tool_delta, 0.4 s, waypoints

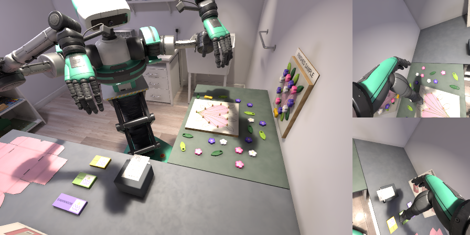R -270 277 438, 0 100 0, 38 0 -92, 96, tips 15 -12 123, 21 106 124, 4 106 125, -13 107 122, -28 104 102. L 120 247 625, -1 100 0, -38 0 92, 96, tips 15 12 123, 21 -106 124, 4 -106 125, -13 -107 122, -28 -104 102. Base. Camera 667, -4 65 76, 100 7 0

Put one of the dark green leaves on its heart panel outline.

R501499499500500500500 L499501500500499500500 B512485406
